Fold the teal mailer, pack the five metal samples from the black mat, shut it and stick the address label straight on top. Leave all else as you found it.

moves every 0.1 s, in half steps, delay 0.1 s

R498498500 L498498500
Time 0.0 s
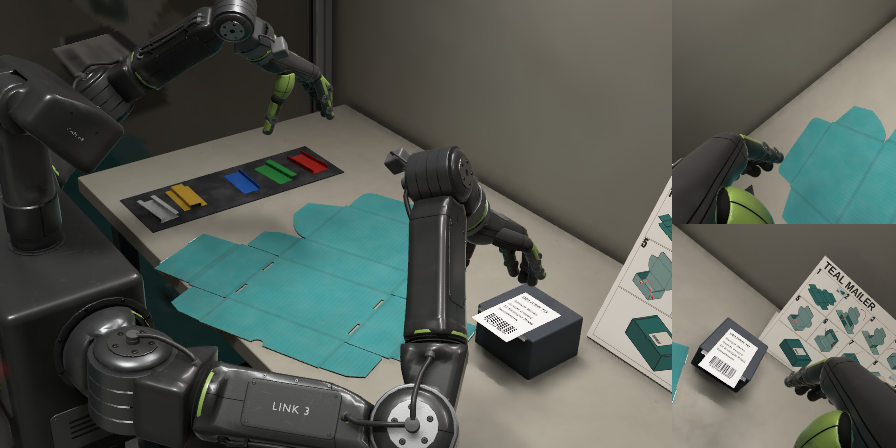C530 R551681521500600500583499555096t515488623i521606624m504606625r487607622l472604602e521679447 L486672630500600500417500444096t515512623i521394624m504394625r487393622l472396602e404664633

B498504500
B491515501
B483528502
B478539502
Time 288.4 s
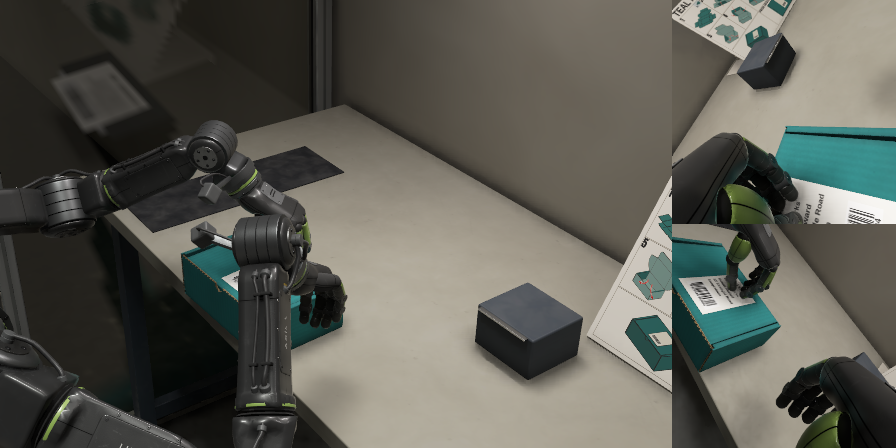C530 R489701525500600500546500589047t515516624i521578625m504577625r487578622l472580609e476703447 L480716588501600501401501514008t515464625i521442625m504442626r488441622l472439610e390701607

R487502509502502498500t500512500i500488500m500488500r500488500l500487500 L483466511500498502500t500510500i500491501m500490500r500491500
R474508520504506496500t500511500i500488500m500488500r500487500l501487500 L470438522498496500500m500489500l500493500
R455518535509512493500t500510500i500488500m500488500r500489500l500492500 L449438534498492500500t500503500m500496499
R438526550511516491500t500509500i500494500m500495500r500494500l500495500 L432458549500490500500m500500499
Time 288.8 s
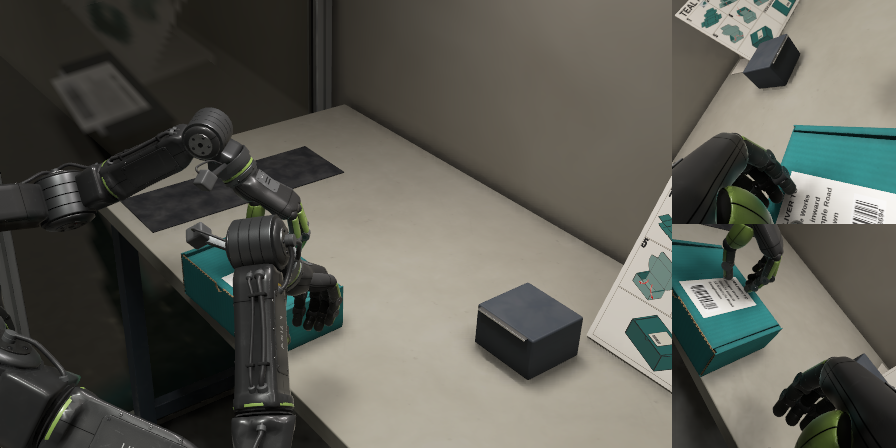C530 R486703528502600503549497587023t515527624i521565626m504565625r487565622l473566609e476705449 L475708592500600500401500512027t515474624i521433626m504431626r488433622l472431610e387698611

R429530559513518491500t500503500i500495500m500496500r500496500l500496500 L422470558500488500500m500502500e442494546
R427534563515518489500t500504500 L417476560500488502500
R427534563515518489500t500502499i500496499m500498499 L417476560500488500500
R429534563515520489500t500501500i500499500m500499500 L420480558500488500500t500508500i500491499m500492500r500491500l500491500
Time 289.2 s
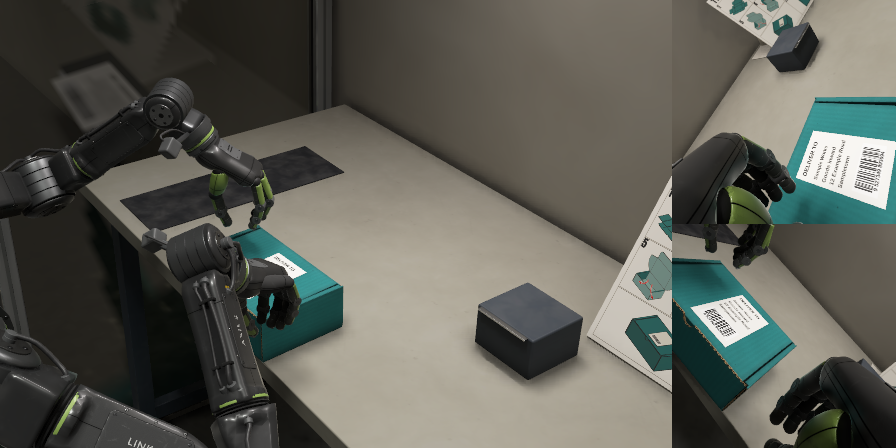C530 R473709540509599511559486580011t515533624i521559626m504559626r487560622l472562609e475711458 L460702603500600500400500503027t515474624i521433626m504432625r488432622l472430610e377697619

R435534563517518485500t500501500 L424482557500486502500t500510500i500490500m500490500r500490500l500489500
R443536564519516481500i500501500 L430486555500486502500
R453536563522516478500 L436488551500486500500
R461536563524516476500 L442490550500486500500
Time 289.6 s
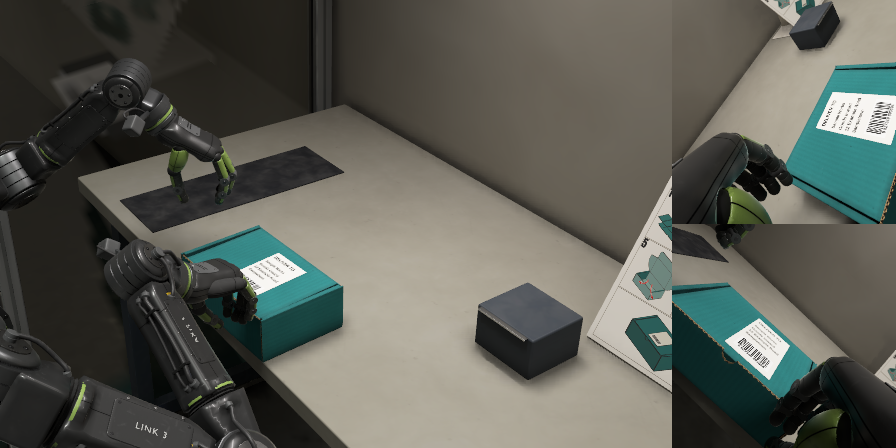C530 R459718556524594523567467567008t515535624i521558625m504559625r487559622l473561609e468722478 L442699617500600500400500492045t515483624i521423626m504423625r488423622l472420610e359698626

R463538561524514476500 L444490548500486502500
R470536558522512478500e465526544 L449490542500486502500
R484528551515510483500e475514536 L459494533500490500500
R503520544511508489500e484506525 L474496522500494500500
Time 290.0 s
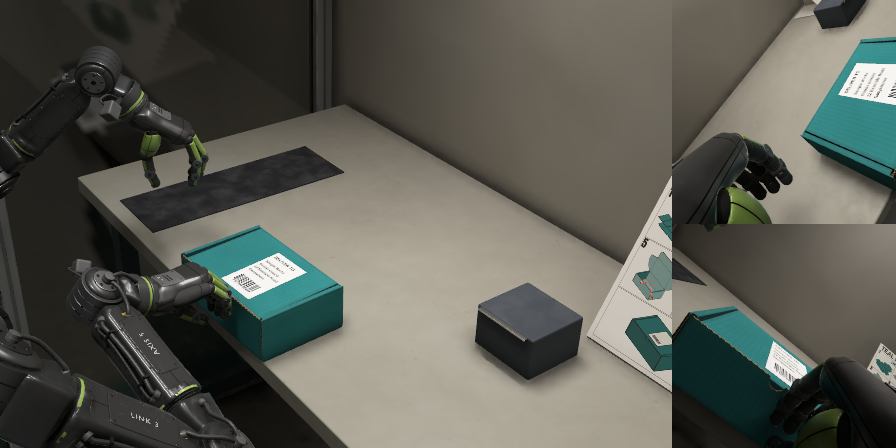C530 R452726569541585533566448554008t515535624i521558625m504559625r487559622l473561609e462727486 L431697626500600500402500482046t515484624i521423626m504423625r488422622l472419610e351697629

R520512534506504494500 L487494509
R532504526
R538500523
R533498520m501502500
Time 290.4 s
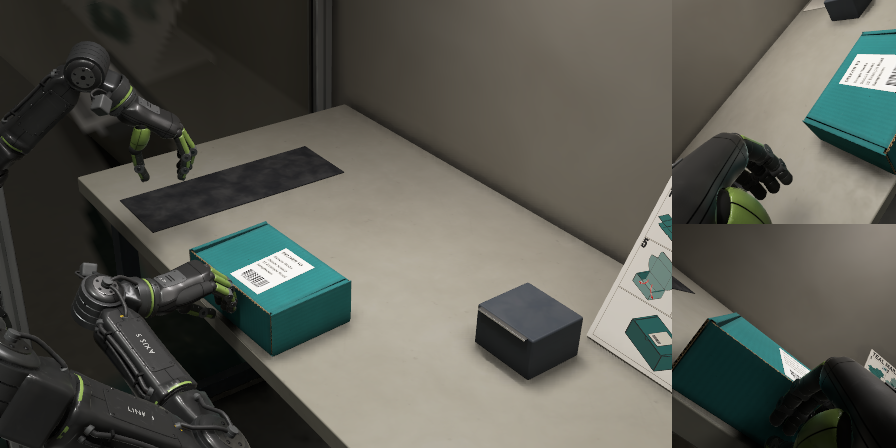C530 R457729578547581535565442549007t515535624i521558625m504557625r487559622l473561609e461727489 L428697630500600500402500480046t515484624i521423626m504423625r488422622l472419610e347697629

R517498511 L500498498500498500500
hold
hold
hold
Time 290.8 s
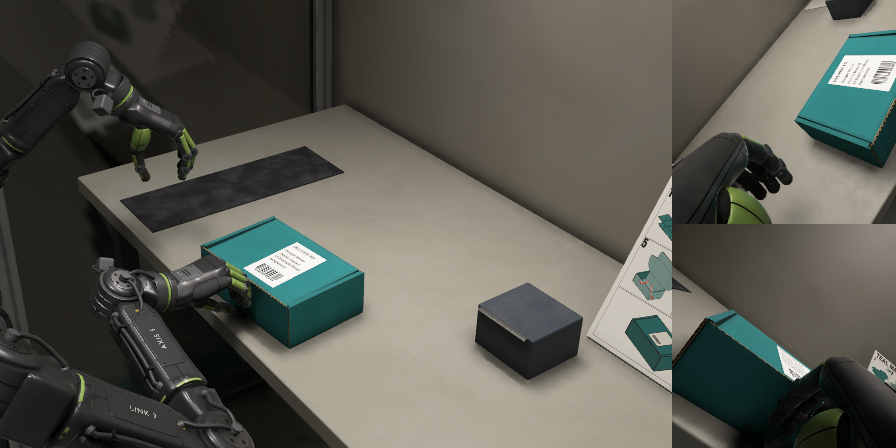C530 R460729581547581535565442549008t515535624i521558625m505558625r487559622l473561609e461727489 L428697630500600500402500479046t515484624i521423626m504423625r488422622l472419610e347697629

hold
Rm499501501 L500498496
R500498494
hold
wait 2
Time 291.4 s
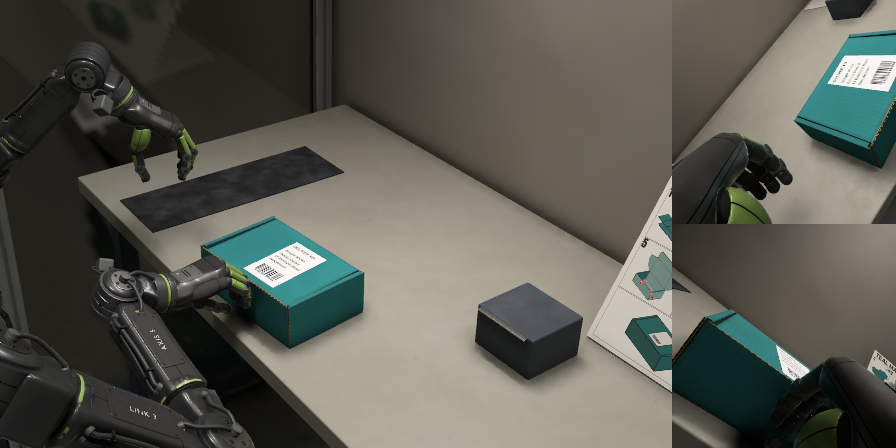C530 R460729580547581535565442549008t515535624i521558625m504559626r487559622l473561609e461727489 L428697629500600500402500479046t515484624i521423626m504423625r488422622l472419610e347697629

R494476468498498504500t500494500i500507500m500506499r500506500l500506500
R493454435491494507500t500488500i500512500m500511499r500508499l500509500e526480472
R512442425487488513500m500509500r500509499l500509500e541464457 L500496496
R533440428481486519500t500494500r500506500l500506500
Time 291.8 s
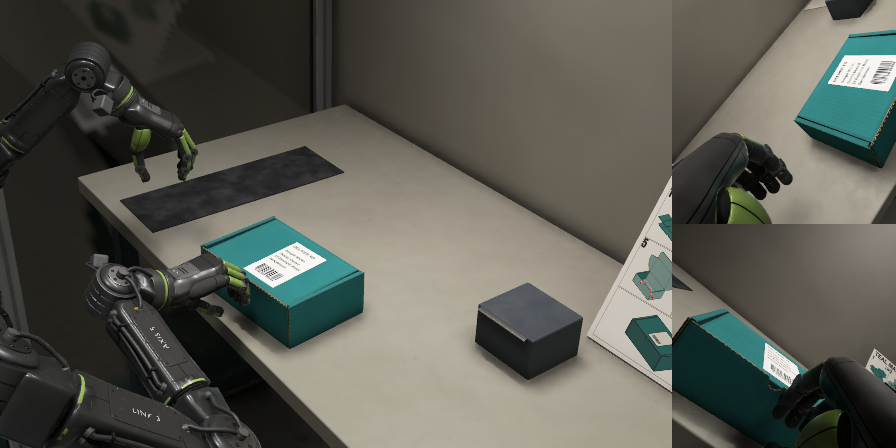C530 R459723572542584533565446554025t515527624i521567625m504567625r487565621l473568609e464725486 L428697630500600500402500479046t515484624i521423626m504423625r488422622l472419610e347697629

R545440429476484522500
R547440431476482524500t500495500i500505500m500505500r500506500l500506500
R547444435478482522500t500492500i500508500m500508500r500509500l500508500
R544452441481484519500r500507500
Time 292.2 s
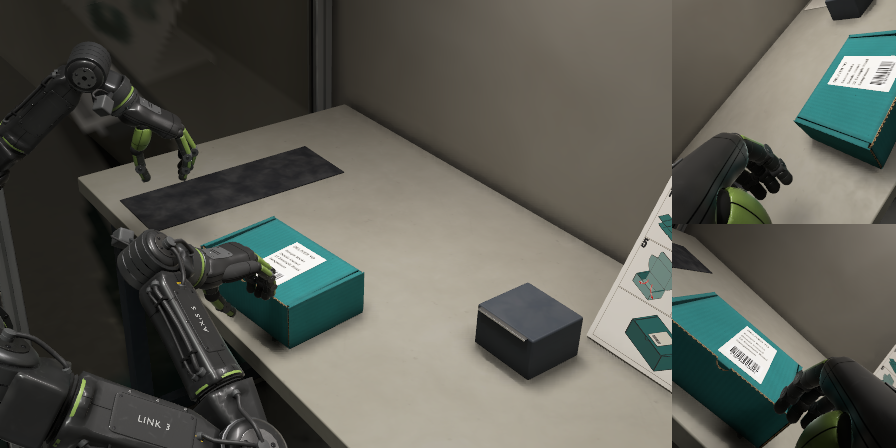C530 R469710556523595523565468569036t515522624i521573625m504572625r487573621l473575609e473715474 L428697629500600500402500479046t515484624i521423626m504423625r488422622l472419610e348697629

R542462451485486515500
R541470459487488513500
R541474463487490511500
R543476465487490509500
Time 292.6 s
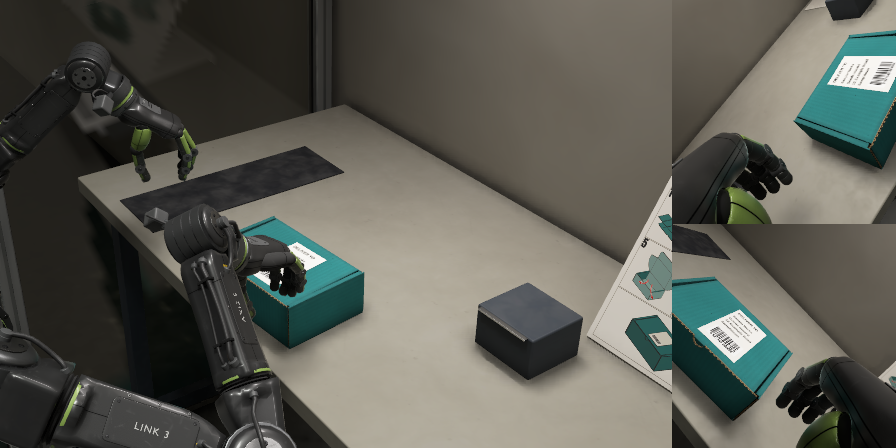C530 R478703546510599513560483578046t515516624i521578625m504577625r487578622l473580609e477707464 L428697629500600500402500479046t515484624i521423626m504423625r488422622l472419610e347697629

R543476465487490509500
R541476465487490509500
R541476465487490507500
R538478469489490507500e508466477
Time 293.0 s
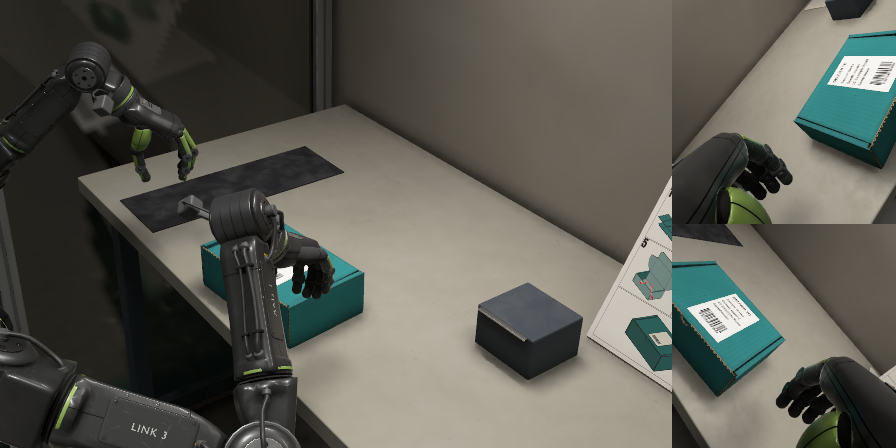C530 R488697537502600503553496584046t515516624i521578625m504577625r487578622l473580609e479700458 L428697629500600500402500479046t515484624i521423626m504423625r488422622l472419610e348697629

R522486480494494506500e505472482
hold
L498498498
hold
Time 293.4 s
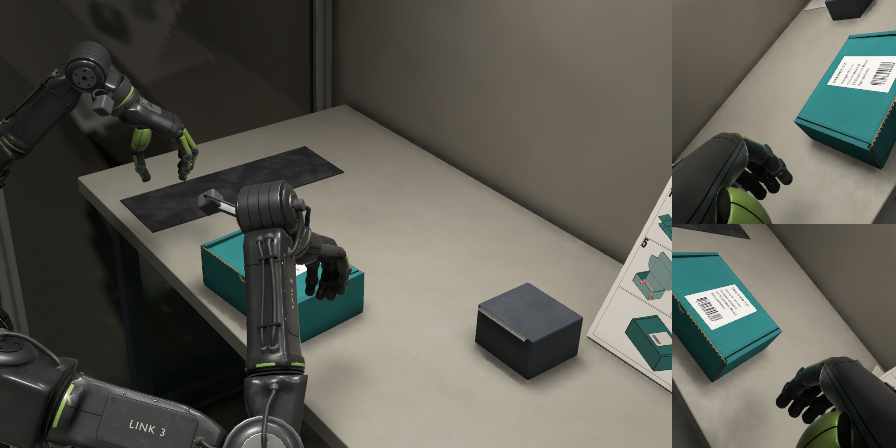C530 R491696534499600500551500586046t515516624i521578625m504577625r487578622l473580609e480697456 L428697629500600500402500479046t515484624i521423626m504423625r488422622l472419610e347697629

hold
hold
hold
hold
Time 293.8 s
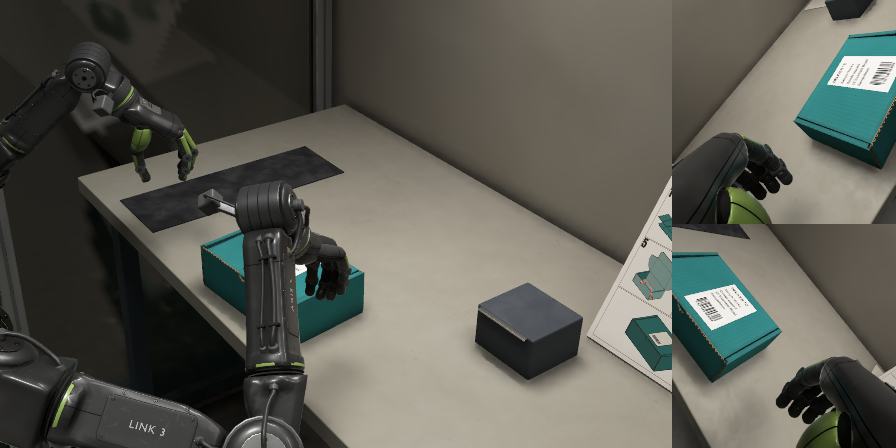C530 R491696534500600500551500586046t515516624i521578625m504577625r487578622l473580609e480697456 L428697629500600500402500479046t515484624i521423626m504423625r488422622l472419610e347697629

hold
hold
hold
hold
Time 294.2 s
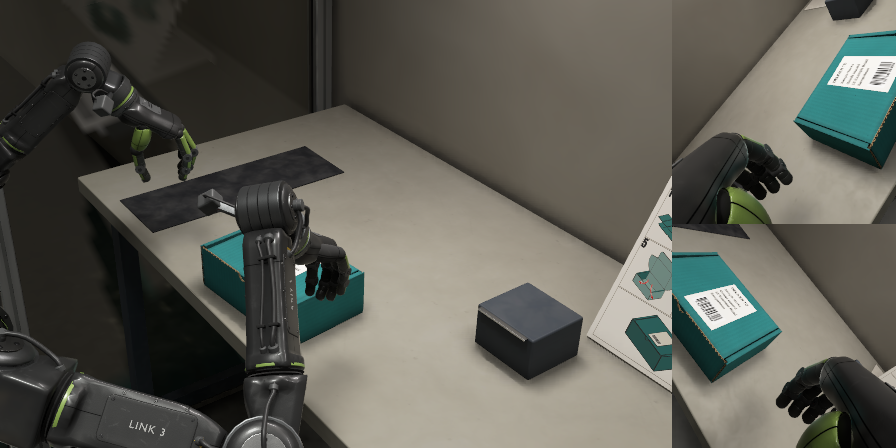C530 R491696534500600500551500586046t515516624i521578625m504577625r487578622l473580609e480697456 L428697629500600500402500479046t515484624i521423626m504423625r488422622l472419610e348697629

done
